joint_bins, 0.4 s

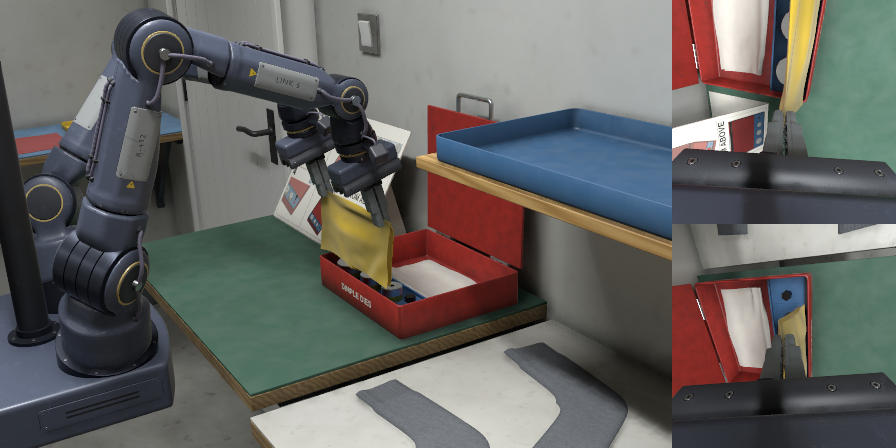R joints -33 23 -37 92 -7 53 91, 525 -236 1053, 27 0 -96, -96 0 -27, 2. L joints -19 43 28 77 -47 72 -34, 525 -28 1056, 27 0 -96, -96 -1 -27, 2. Torso joints 514. Base. Camera -162 -1421 1514, 43 84 -32, 88 -47 -6

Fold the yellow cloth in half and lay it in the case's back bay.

164 163 142 79 153 110 102 0 119 166 115 67 108 120 108 0 128 128 128 128
